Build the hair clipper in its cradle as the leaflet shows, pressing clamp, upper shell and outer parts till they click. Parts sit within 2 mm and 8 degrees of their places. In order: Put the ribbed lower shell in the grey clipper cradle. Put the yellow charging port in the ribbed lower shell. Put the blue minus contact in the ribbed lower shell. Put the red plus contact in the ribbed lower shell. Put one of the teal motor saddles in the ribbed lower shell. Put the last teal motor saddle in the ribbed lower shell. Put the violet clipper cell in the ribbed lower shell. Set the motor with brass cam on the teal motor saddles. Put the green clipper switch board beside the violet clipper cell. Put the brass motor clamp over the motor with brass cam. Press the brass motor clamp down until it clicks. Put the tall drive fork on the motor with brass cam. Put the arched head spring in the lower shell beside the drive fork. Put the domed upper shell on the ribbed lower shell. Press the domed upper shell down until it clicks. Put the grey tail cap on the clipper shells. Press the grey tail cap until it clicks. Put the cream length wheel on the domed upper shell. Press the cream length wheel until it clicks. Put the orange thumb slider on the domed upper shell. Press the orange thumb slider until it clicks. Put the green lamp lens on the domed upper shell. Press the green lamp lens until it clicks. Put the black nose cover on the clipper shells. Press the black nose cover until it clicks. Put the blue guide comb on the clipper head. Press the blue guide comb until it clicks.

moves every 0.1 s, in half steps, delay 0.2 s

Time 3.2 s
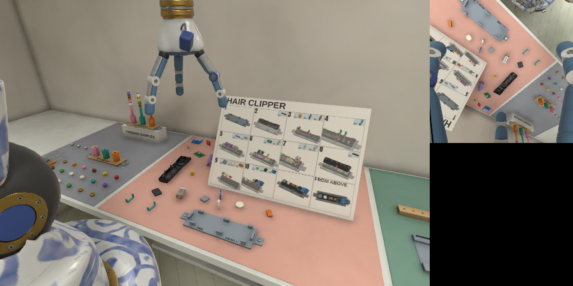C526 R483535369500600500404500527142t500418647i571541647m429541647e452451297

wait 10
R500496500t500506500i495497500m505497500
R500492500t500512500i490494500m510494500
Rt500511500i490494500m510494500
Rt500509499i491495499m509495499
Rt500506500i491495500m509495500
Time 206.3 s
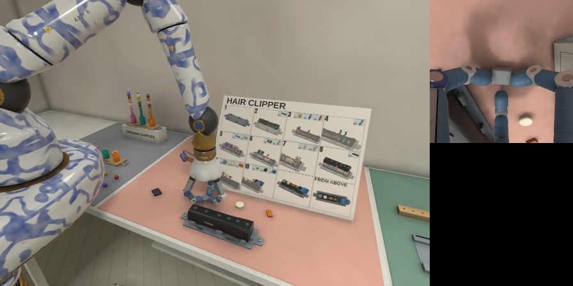C526 R491617388500600500594500533024t500478632i517512632m485509630e460478389

R485436434498474499500
R483458421500470500500e486458445
R484484424499470502500e503478444
R490508446499478502500e516498457
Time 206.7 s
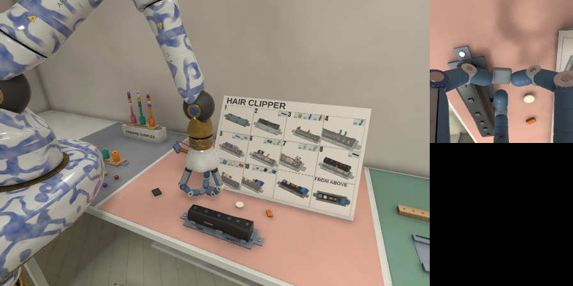C526 R488604379501600500590499543023t500479633i517512633m486508630e454468383

R495522471
R497520491498496499500
hold
Ri497494497
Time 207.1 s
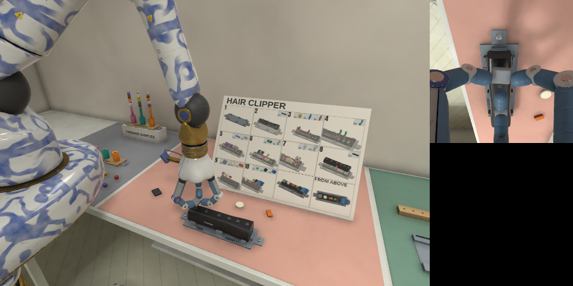C526 R486605368500600501583500556023t500479633i517512633m486508630e457466373

hold
hold
R500500500501492498500
R498502499501486498500
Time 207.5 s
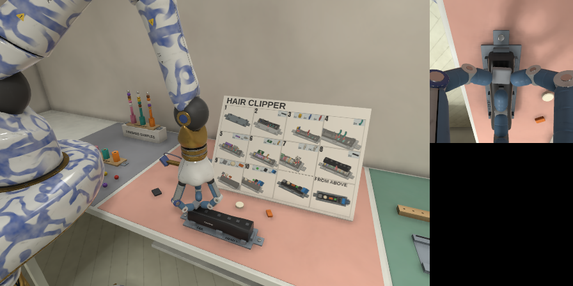C526 R486605368500600500582500557023t500479633i517511633m486508630e457467373

R498504499501490498500
R499506502500496500500
R499506502
R500504500
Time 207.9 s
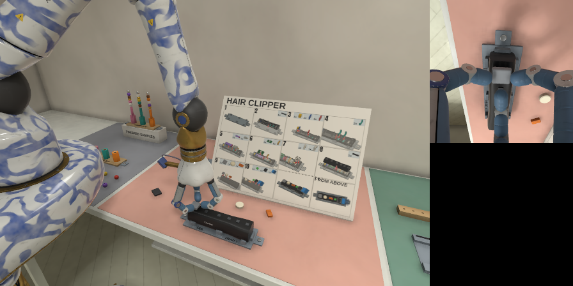C526 R486606368501600501578499562023t500479633i517511633m486508630e458467372

R500504500
R500504500
R500504500
hold
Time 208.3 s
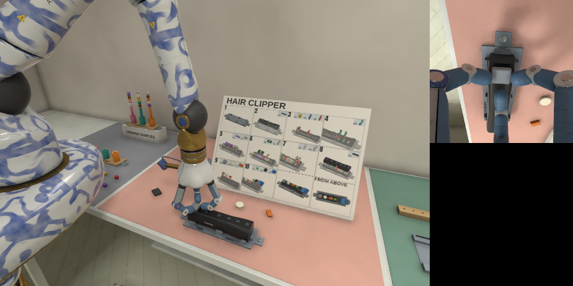C526 R486607368501600500578499563023t500479633i517511633m486508630e458467372

hold
hold
hold
hold
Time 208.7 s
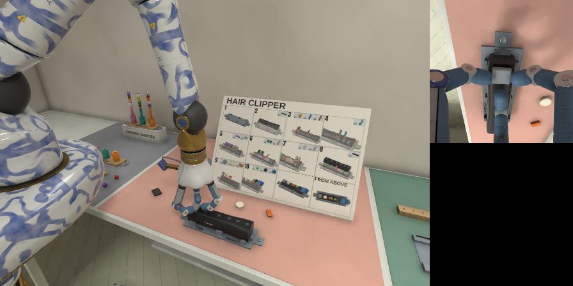C526 R486607368501600501578499563023t500479633i517511633m486508630e459468372

hold
hold
hold
hold
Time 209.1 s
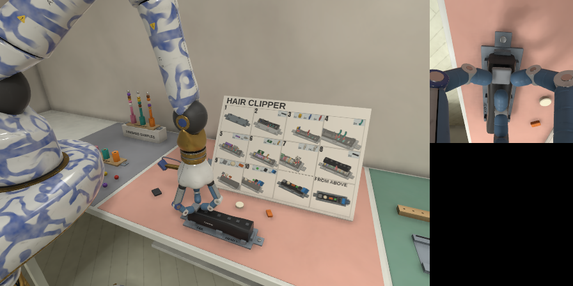C526 R486607368501600501578499563023t500479633i517511633m486508630e459468372

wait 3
Rt500502499i498496498
Rt500501500i500499500
R500500500t500499500i501500500m499500500
Rt500498500i501501500m498501500
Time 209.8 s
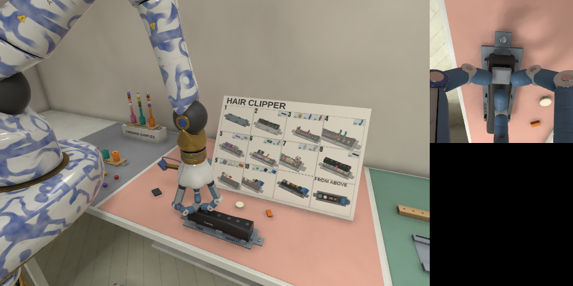C526 R486607368501600501578499563023t500479633i517511633m486508630e459468372

Rt500497500i502501500
Rt500496500i503502500m496503500
Ri504501500m495503501
Rt500499500m495503502
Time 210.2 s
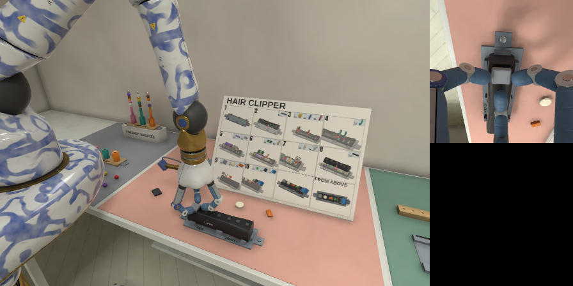C526 R486608368501600500578499563027t500476633i519512633m484508630e459468372

Rm496502502
hold
R500496500m499501501
R500484500
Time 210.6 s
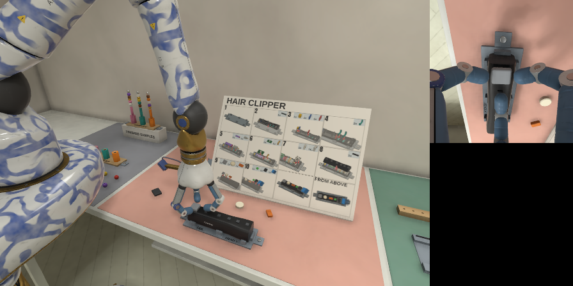C526 R486608368501600500578499563034t500474633i522513633m479512632e459468372

R500474500
R500482500
hold
hold
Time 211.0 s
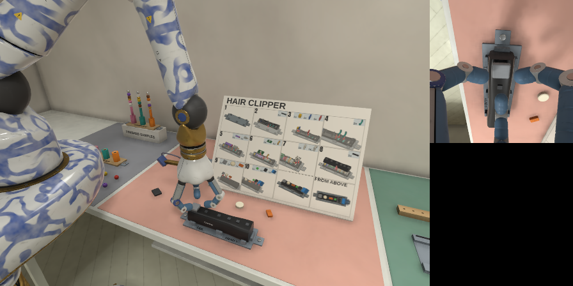C526 R486604368501600501578499563035t500475633i522513633m478512633e456465372

Rt500504500i496498500m504498500
R497502501t500505500i495497500
R495504503t500505500m505497500
Rt500504500i495497500m504497500
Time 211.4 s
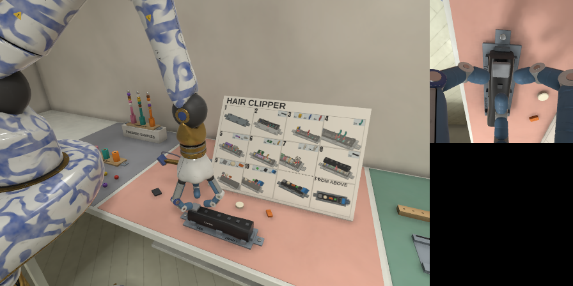C526 R486604368501600500578499563031t500477633i521512633m480512633e456465372

R496502501499500502500t500503500i495497500m504497500
R496502501t500503500i495497500m505497500
R496502501t500504500i495497500m505498500
R496502501t500504500i495497500m505498500
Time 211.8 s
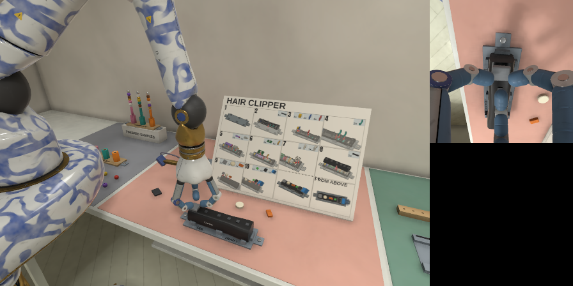C526 R485605368501600500578499563021t500481633i515509633m484509633e456465373

R495502503t500505500i495497500m505497500
R495504503t500505500i495497500m505497500
R497508501t500505500i495497500m505497500
R500512500t500505499i495497499m505497499
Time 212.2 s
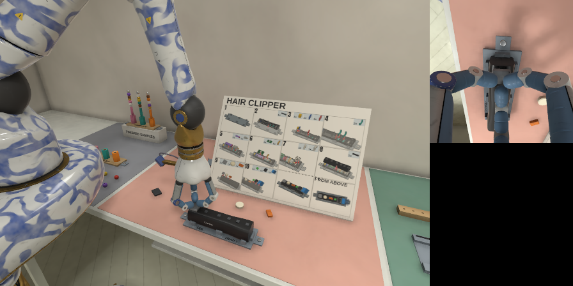C526 R484605369500600500578500563007t500487633i509506633m491505633e456466373

R500516500t500505499m504498499
R498520499t500505499
R498526499t500505496i491496494m509496494
R500532500t500516487i478488479m522488479
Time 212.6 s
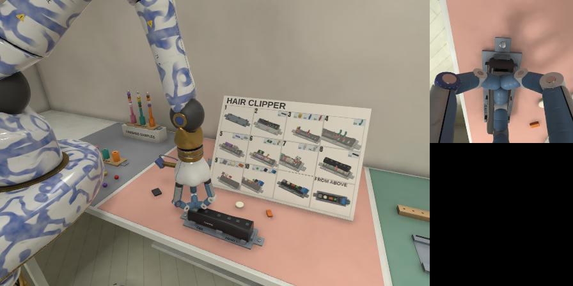C526 R484607369501600500578499563000t500491633i507503633m493503633e458467372

R500534500t500524477i470482461m530483461
R499534497t500525476i469482458m531483458
Ri469482460m531483460
Rt500524478
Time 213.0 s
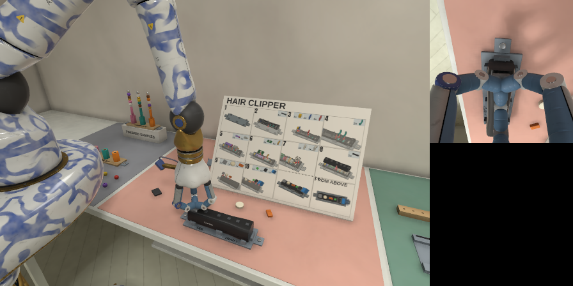C526 R484608369501600500578499563000t500494629i505503630m494502630e459468372

Rt500498503i501500503m500501503
Rt500501503i498499503m503499503
Rm502500503
R498528499t500493504i506503504m494504504
R500514500t500487503i511506503m488508504
R502498501t500482504i516508503m480512504
R511478504t500483504i516508504m477514504
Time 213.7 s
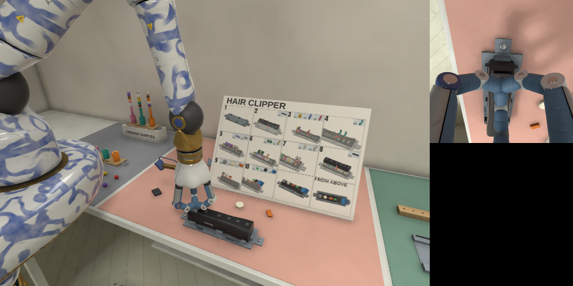C526 R483608369501600500578499563000t500494629i505504629m494503629e459468372

R525464508500498500500t500486503i513507503m481512502
R556472522500494500500t500496500i505503501m496502500
R588488534500492500500i501501500m504497500
R605500540499492502500t500502500m507496500
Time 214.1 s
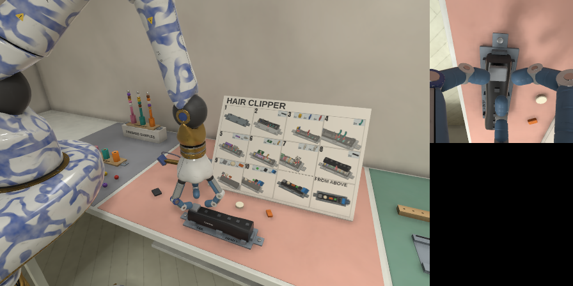C526 R486604369501600500578499563038t500474633i521512632m473516633e456465374

R606506538500492500500m505497500
R590518533501492498500
R571530527501494498500
R543534516501496498500
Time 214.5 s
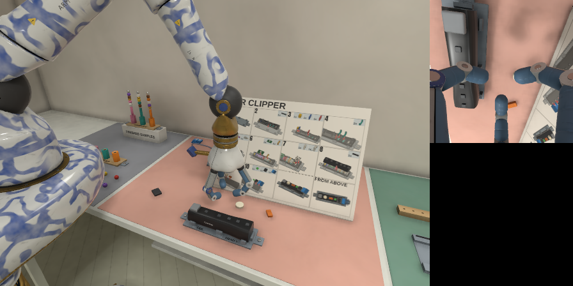C526 R506603377499600500574501568036t500474633i522513633m477513633e460473381

R518532508
R506520502
hold
hold
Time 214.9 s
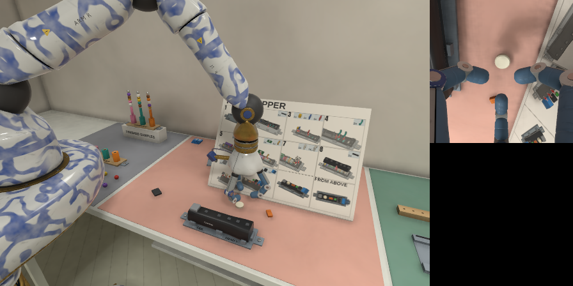C526 R517609381499600500571501570035t500474633i522513633m478513633e466483383

hold
R500516500
R500530500500498500500
R500532500
